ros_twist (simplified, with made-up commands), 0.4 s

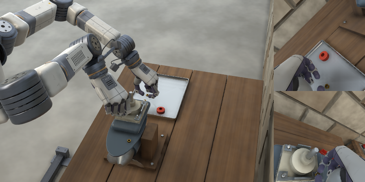R 509 62 215, 0 0 -100, 83 -55 0, 0, tips 18 35 106, 19 55 109, 6 45 63, -10 42 56, -22 42 51. L 532 388 25, 0 0 -100, -96 27 0, 7, tips 18 -31 107, 18 -63 108, 6 -44 74, -10 -40 66, -22 -39 60. Base. Camera 767 -799 1012, -18 76 -62, 98 20 -3

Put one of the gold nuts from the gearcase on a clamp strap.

right_twist: {linear: {x: 0.000, y: 0.000, z: 0.000}, angular: {x: 0.00, y: 0.00, z: 0.00}}
right_gripper: {position: 0.007}
right_thumb: {thumb_x: -0.001, thumb_y: -0.020, thumb_z: 0.006}
right_index: {index_x: -0.003, index_y: 0.026, index_z: 0.006}
right_middle: {middle_x: 0.000, middle_y: 0.000, middle_z: 0.000}
right_ring: {ring_x: 0.000, ring_y: 0.000, ring_z: 0.000}
right_little: {little_x: 0.000, little_y: 0.000, little_z: 0.000}
left_twist: {linear: {x: 0.000, y: 0.000, z: 0.000}, angular: {x: 0.00, y: 0.00, z: 0.00}}
left_gripper: {position: 0.007}
left_thumb: {thumb_x: 0.000, thumb_y: 0.000, thumb_z: 0.000}
left_index: {index_x: 0.000, index_y: 0.000, index_z: 0.000}
left_middle: {middle_x: 0.000, middle_y: 0.000, middle_z: 0.000}
left_ring: {ring_x: 0.000, ring_y: 0.000, ring_z: 0.000}
left_little: {little_x: 0.000, little_y: 0.000, little_z: 0.000}
cmd_vel: {linear: {x: 0.000, y: 0.000}, angular: {z: 0.000}}
